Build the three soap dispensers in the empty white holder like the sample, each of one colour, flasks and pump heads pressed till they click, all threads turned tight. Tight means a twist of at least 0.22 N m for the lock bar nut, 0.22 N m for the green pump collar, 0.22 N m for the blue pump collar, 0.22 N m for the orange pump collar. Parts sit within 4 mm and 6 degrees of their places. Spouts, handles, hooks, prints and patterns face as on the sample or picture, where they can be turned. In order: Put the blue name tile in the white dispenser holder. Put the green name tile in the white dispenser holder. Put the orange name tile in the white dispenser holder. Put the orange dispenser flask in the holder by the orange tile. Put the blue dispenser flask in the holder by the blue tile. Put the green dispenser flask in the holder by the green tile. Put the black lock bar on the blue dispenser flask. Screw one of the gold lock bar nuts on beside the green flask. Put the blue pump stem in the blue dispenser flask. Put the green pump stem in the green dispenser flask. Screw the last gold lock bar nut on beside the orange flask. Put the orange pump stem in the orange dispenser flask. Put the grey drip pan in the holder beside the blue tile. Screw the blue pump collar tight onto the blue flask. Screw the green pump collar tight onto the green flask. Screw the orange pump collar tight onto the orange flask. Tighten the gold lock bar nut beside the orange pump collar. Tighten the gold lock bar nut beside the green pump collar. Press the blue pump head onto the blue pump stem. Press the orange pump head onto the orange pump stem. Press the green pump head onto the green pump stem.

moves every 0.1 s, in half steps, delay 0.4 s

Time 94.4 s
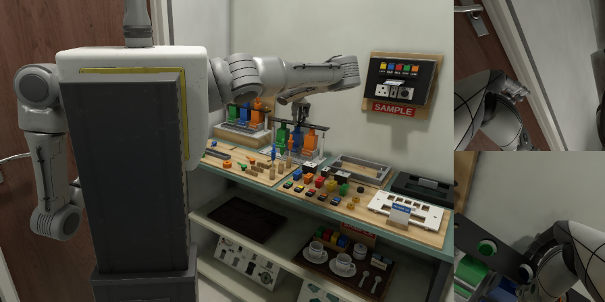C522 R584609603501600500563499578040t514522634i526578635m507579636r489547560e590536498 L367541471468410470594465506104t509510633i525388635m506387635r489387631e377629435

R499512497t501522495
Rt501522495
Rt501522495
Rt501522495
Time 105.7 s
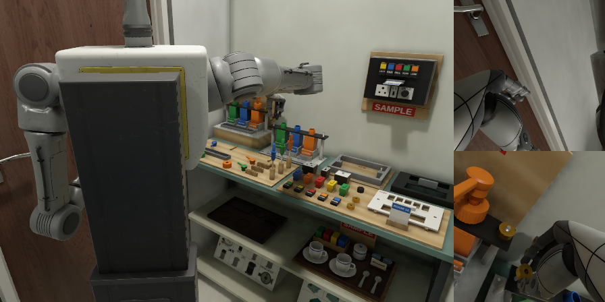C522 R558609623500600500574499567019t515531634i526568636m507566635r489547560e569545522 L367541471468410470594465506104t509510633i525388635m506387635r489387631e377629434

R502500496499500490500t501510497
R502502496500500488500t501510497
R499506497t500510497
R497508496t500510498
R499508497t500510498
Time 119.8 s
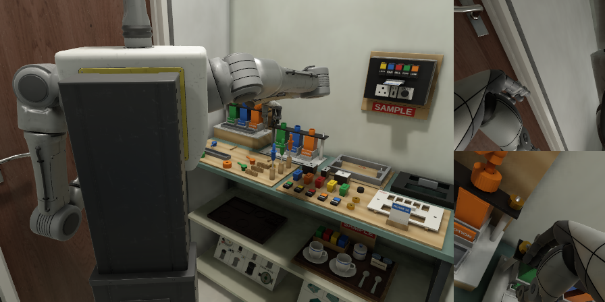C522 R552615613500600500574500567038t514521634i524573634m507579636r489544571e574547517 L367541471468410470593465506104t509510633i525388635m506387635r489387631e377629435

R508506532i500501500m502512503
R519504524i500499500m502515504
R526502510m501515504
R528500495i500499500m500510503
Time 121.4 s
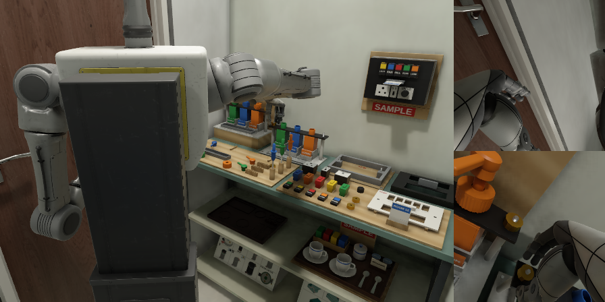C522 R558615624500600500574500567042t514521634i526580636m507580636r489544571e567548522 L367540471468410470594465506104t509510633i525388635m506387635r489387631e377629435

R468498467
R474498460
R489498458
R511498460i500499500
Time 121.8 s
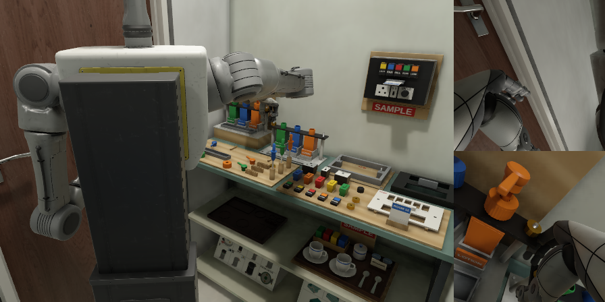C522 R550615626500600500574500567042t514521634i525580636m507580636r489544571e563548526 L367541471468410470593465506104t509510633i525388635m506387635r489387631e377629435

R526498473
R531500490m500501500
R515502506
R496502520m500506501
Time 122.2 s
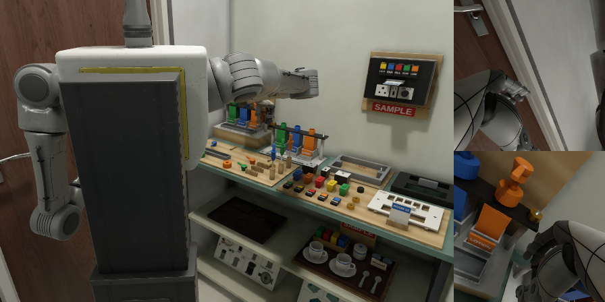C522 R546615618500600501574499567042t514521634i526580636m507579636r489544571e569548521 L367541471468410470594465506104t509510633i525388635m506387635r489387631e377629435

R493502530i500501500m500509502
R498504533m500511502
R509506533m501513503
R519506528m501516504
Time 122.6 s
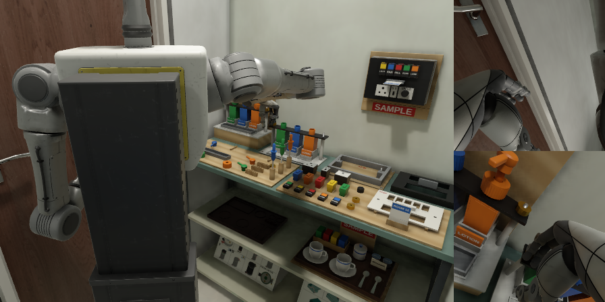C522 R550614616500600500574499567038t514521634i525579635m507573634r489544571e571548520 L367540470468410470594465506104t509510633i525388635m506387635r489387631e377629435

R520504522m501517505
R510504515m500515504
R487496499m500499500e491494509
R471494482m500493499
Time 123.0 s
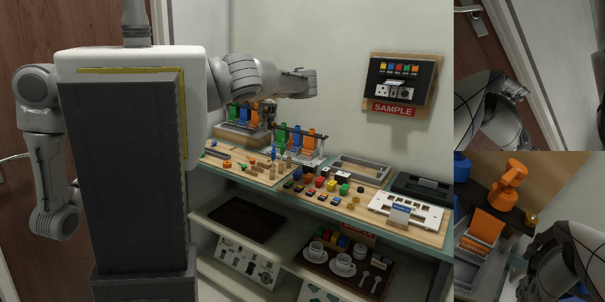C522 R548614623500600500574500567038t514522634i525579635m506571632r489544571e565549524 L367541471468410470593465506104t509510633i525388635m506387635r489387631e377629435

R467494468m500491498
R469496458m499484497
R485498453m498474496
R504496452m496463494
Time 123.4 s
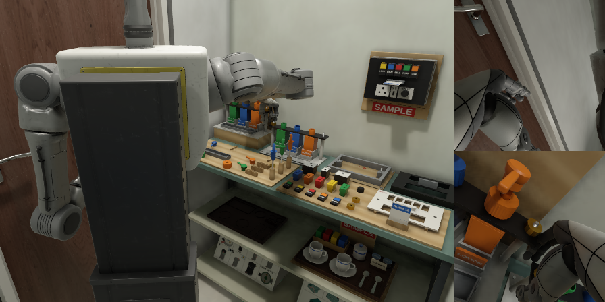C522 R550615626500600500574500567046t514522634i525580635m507589637r489544571e563549526 L368540471468410470594465506104t509510633i525388635m506387635r489387631e377629435

R517494461m495462493
R530496482m497485496
R514502508m500504502
R494502524m500511504
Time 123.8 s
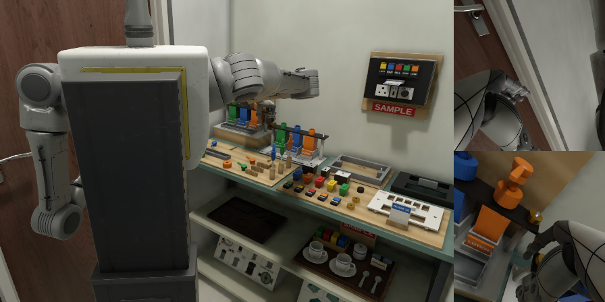C522 R547615620500600501574499567054t514521634i525580635m511605638r489544571e568548522 L368541472468410470594465506104t509510633i525388635m506387635r489387631e377629434

R490500531
R496500532m501512503
R510504531m502515504
R517506528m502516504
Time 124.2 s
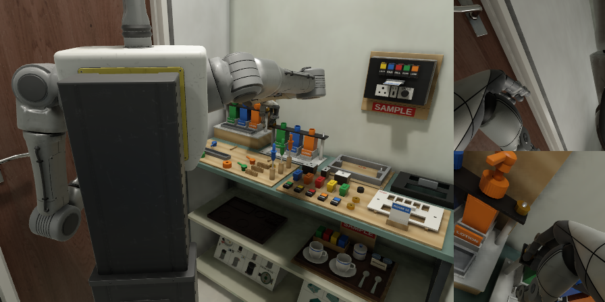C522 R550615616500600500574500567035t514521634i525577635m506569632r489544571e571548519 L367540470468410469594465506104t509510633i525388635m506387635r489387631e377629434

R518504521m501518505
R510504515m500517504
R487496499m499500500e492496507
R469494481m499494499
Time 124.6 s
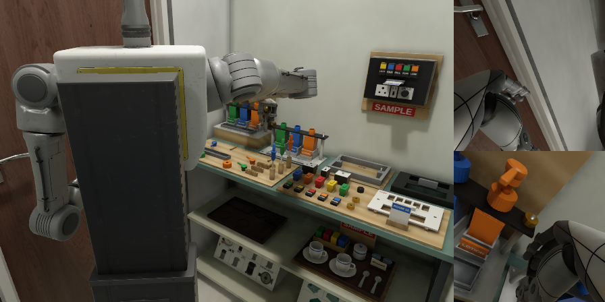C522 R549614623500600500574500567037t514522634i525579635m506570632r489544571e565549524 L367541470468410470593465506104t509510633i525388635m506387635r489387631e377629435

R465494467m499492499
R469496458m499484497
R485498453m498474496
R504496452m496463494
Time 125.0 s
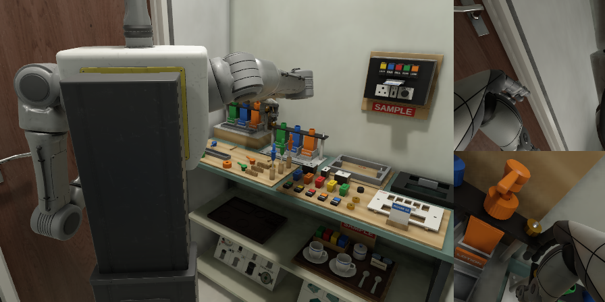C522 R550615626500600500574500567046t514522634i525579635m507588637r489544571e563549526 L368540471468410470594465506104t509510633i525388635m506387635r489387631e377629435

R517496461m496463492
R530496482m498487496
R514500508m500505502
R494502524m501512504
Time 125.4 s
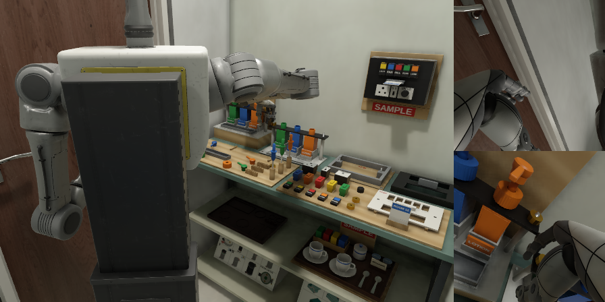C522 R547615620500600501574499567053t514521634i525580635m510602637r489544571e568549522 L368541472468410470594465506104t509510633i525388635m506387635r489387631e377629435

R490500531m501510504
R494500531m501512504e471502523
R509504530m501514504e477502517
R520506527m501515504e481500517
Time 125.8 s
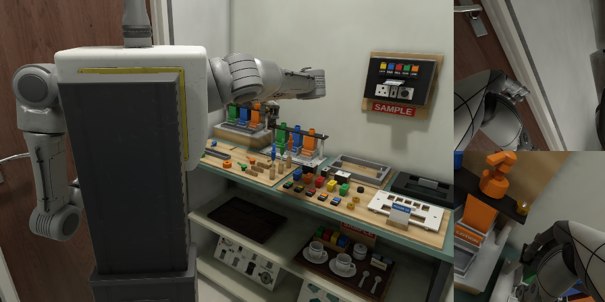C522 R550615617500600500574500567036t514522634i525578635m506570632r489544571e570549521 L367540470468410470594465506104t509510633i525388635m506387635r489387631e377629435

R531504519m501517504
R536504509m501517504
R536496492m500504501
R533492477m499495499
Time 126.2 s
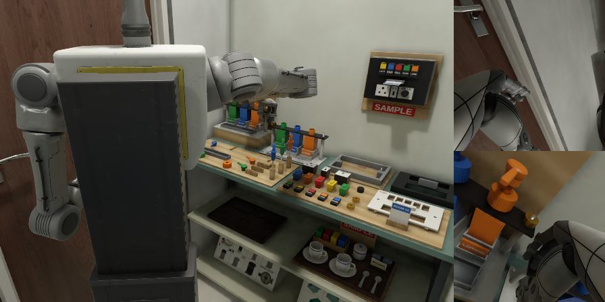C522 R548614623500600500574500567037t514522634i525579635m506570632r489544571e565549524 L367541471468410470593465506104t509510633i525388635m506387635r489387631e377628434

R520492481m499493499
R505496491m499494499
R498498499
hold
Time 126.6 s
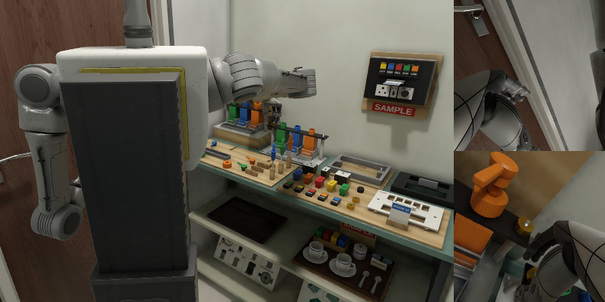C522 R556615625500600500575500567046t514522634i525579635m508588637r489544571e566548524 L367541471468410470594465506104t509510633i525388635m506387635r489387631e377629435

hold
hold
hold
R500496496
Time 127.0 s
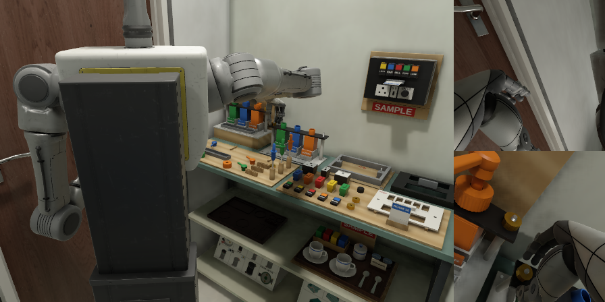C522 R559615623500600500574500567042t514521634i525579635m506580636r489544571e568548522 L367541471468410470594465506104t509510633i525388635m506387635r489387631e377629435

hold
hold
R496498498
hold
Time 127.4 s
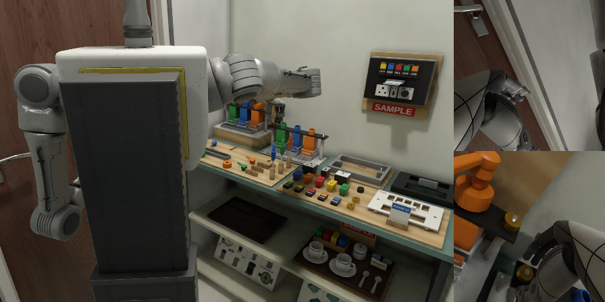C522 R559615623500600500574500567042t514521634i525579635m506580636r489544571e568548522 L367540471468410470594465506104t509510633i525388635m506387635r489387631e377629435

R497488496500498500500t501503500i500497500m500496500
R497472496500494500500t501507500i500495500m500495500
R497460489500486500500t502510500i500495500m500495500
R494456474500476500500t501504500i500495500m500494500
R494460458500468500500t501504500i500495500m500495500
R491472445500464500500t500501500i500499500m500499500
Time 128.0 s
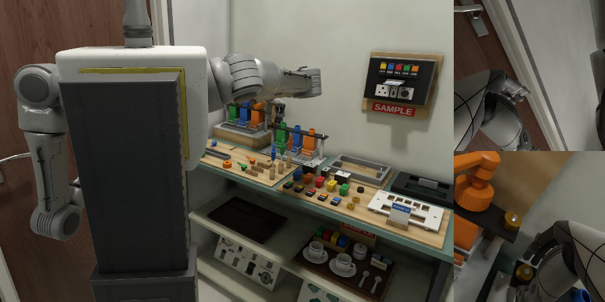C522 R559613623500600500574500568039t514523634i525578635m506578636r489544571e570546521 L367541471468410470594465506104t509510633i525388635m506387635r489387631e377629435

R490482440500462500500t500507499i500497500m500498499r500500499e550472443
R490488440499462502500t500501500m500498500r500499500e545472443
R488492439499462502500t500502499m500497499e540472449
R488494439499462502500t500506499i500495499m500495499r500500498 Le501500503
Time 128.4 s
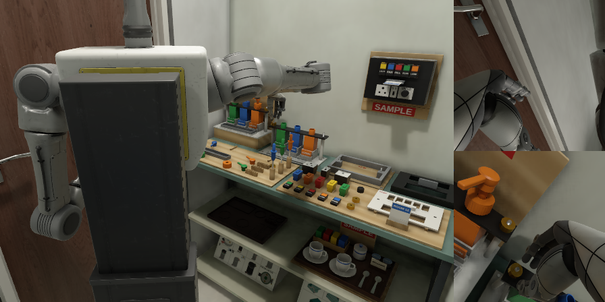C522 R558605617501600500559499580025t515530634i525572635m506571636r489544571e579540512 L367541471468410470594465506104t509510633i525388635m506387635r489387631e377629435

R489492437499462502500t500499500i501500500m501500500r500500501
R489490437499462502500i500501500r500500501
R489496437499464502500
R490494440499464502500m500501500
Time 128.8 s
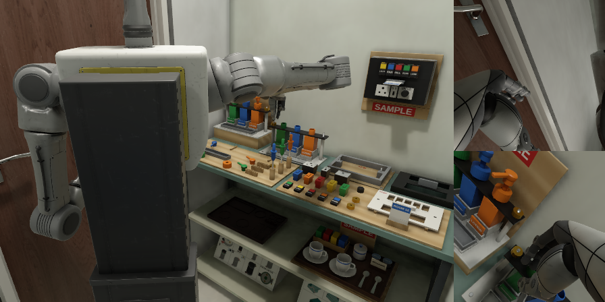C522 R556603606501600501538499593021t516533634i525570635m506570635r489543571e587536503 L367541471468410470594465506104t509510633i525388635m506387635r489387631e377629435

R489494437499462502500
R489492437499462502500
R489494437499462502500
R489492437500462500500
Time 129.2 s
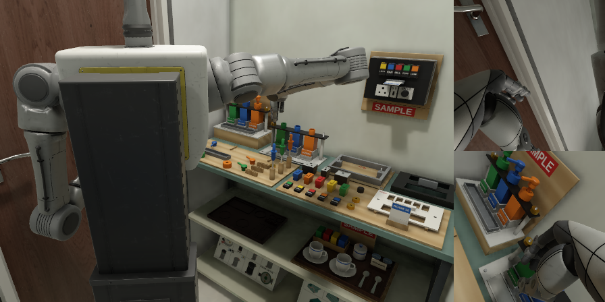C522 R554602591501600501507499600021t516532634i526570635m507569635r489543571e595527489 L367541471468410470594465506104t509510633i525388635m506387635r489387631e377629434

R489492437500462500500
R488494439497462501500
R488494439497462501500
R488494439499462502500
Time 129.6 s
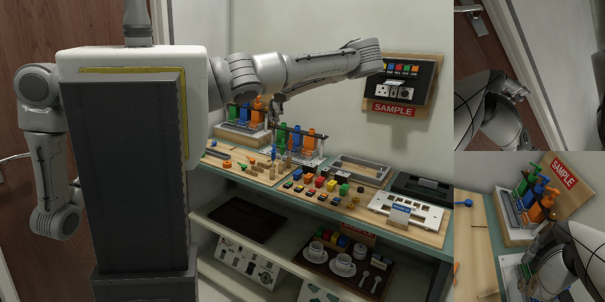C522 R553601580500600501483499598021t516532634i525570635m507570635r489543571e598522481 L367541471468410470594465506104t509510633i525388635m506387635r489387631e377629435

R489494437499462502500
R489492437500462500500
R489492437498464499500
R488494439497464501500
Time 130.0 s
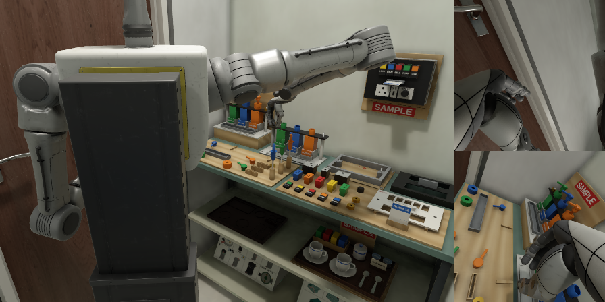C522 R551600567501600501456500590021t516532634i525570635m507570635r489543571e599514472 L367541471468410470594465506104t509510633i525388635m506387635r489387631e377629435

R488494439497462501500
R488496439497462501500
R488498439498462499500
R489504441500462500500
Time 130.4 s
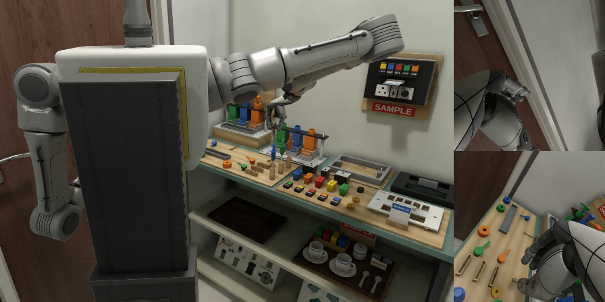C522 R549599554501600501433500574021t516532634i525570635m507570635r489543571e599508465 L367541471468410470594465506104t509510633i525388635m506387635r489387631e377629435

R491512450499466502500
R492522464497472501500
R495520479497480501500
R496510491
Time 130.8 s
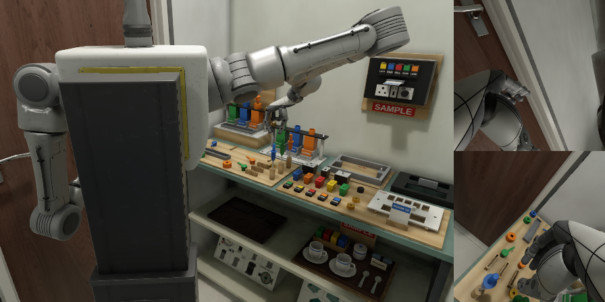C522 R547598541501600501415500552021t516532634i525570635m507570635r489543571e599504460 L367541471468410470594465506104t509510633i525388635m506387635r489387631e377629435

hold
R497498496
hold
hold
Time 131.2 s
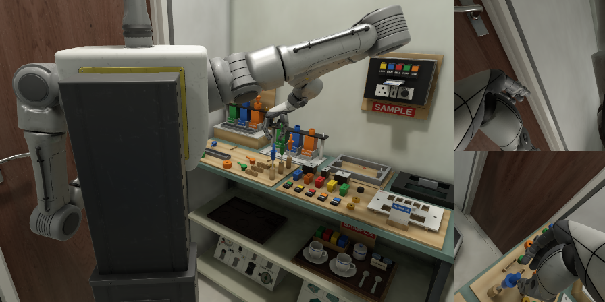C522 R546602533500600501406500534021t516532634i525570635m507570635r489543571e599504460 L367541471468410470594465506104t509510633i525388635m506387635r489387631e377629435

hold
R500500500
hold
hold
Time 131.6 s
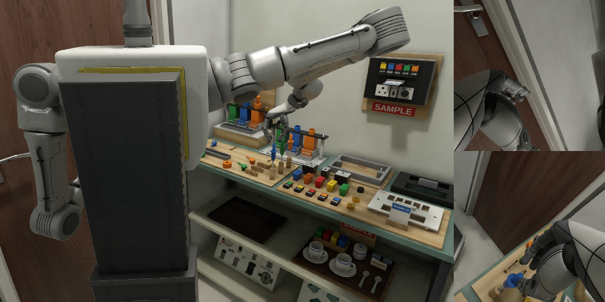C522 R546602533500600500406500533021t516532634i525570635m507570635r489543571e599504460 L367541471468410470594465506104t509510633i525388635m506387635r489387631e377629435

R496498498
hold
R496500498
R496510498501498498500
R496520498
R496526498
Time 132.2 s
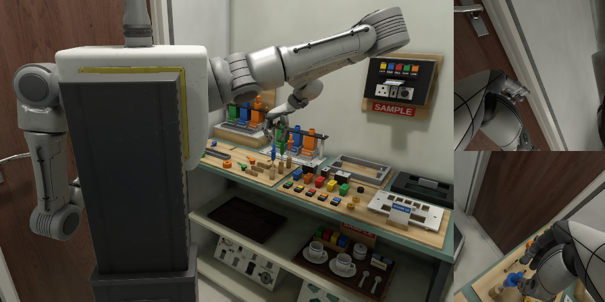C522 R546603533500600500406500533021t516532634i525570635m507570635r489543571e599505460 L367541471468410470594465506104t509510633i525388635m506387635r489387631e377629435

R497528496i500499500m500499500
R499528497t501504500i500495500m500496500
R499524497
R498514499i500495500m500496500
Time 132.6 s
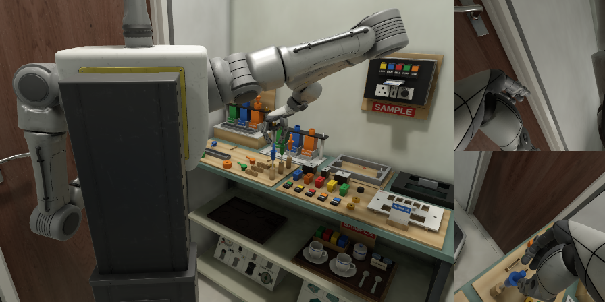C522 R546606533500600500405500532021t516532634i525570635m507570635r489543571e599506462 L367541471468410470594465506104t509510633i525388635m506387635r489387631e377629435

Rt500503500i500495500m500495500
hold
R497496496t500502501i500498500
Rt500499500m499500500
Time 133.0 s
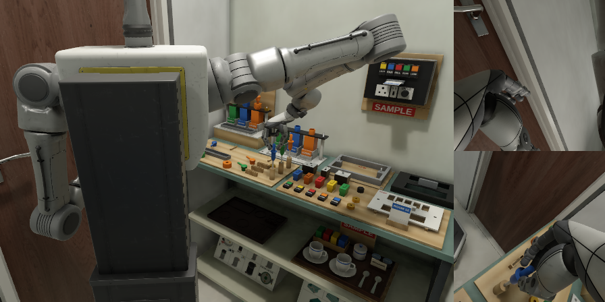C522 R546612533500600500405500532014t516535634i526565635m507566635r489543571e599509464 L367541471468410470594465506104t509510633i525388635m506387635r489387631e377629435

Rt500503499i500498499m500498499r500500499
Rt500502500i501500500m500500501r500501500
Rt500504500i500499500m500499500r500500499
Rt500506499i499497500m500498499r500500497
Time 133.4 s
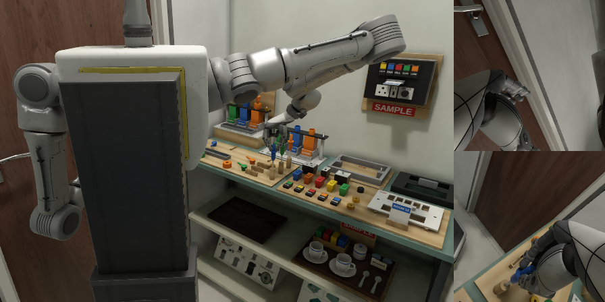C522 R546612533500600501405500532008t516537634i526561635m507562635r489543571e599509464 L367541471468410470594465506104t509510633i525388635m506387635r489387631e377629435

R499496497t500506498i499497499
R499480497i499496499m500496499r500500497
R498462499t500503499i500497499m500498499r500500497
R496450498t500503499i500498499
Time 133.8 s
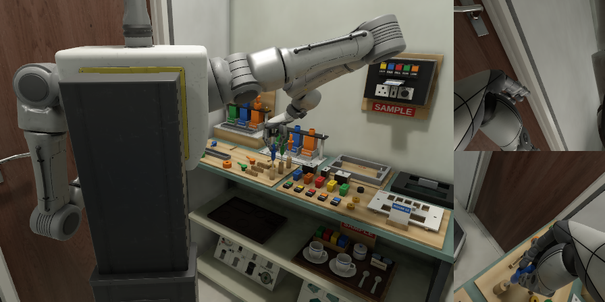C522 R546612533500600501405500532006t517539634i526561635m507562635r489543571e599509464 L367541471468410470594465506104t509510633i525388635m506387635r489387631e377629435

R496444498498502499500t500503499r500501498
R496440498498506499500i499499500m500498500
R498436499500512500500t500504499
R502424505500522500500t500504499
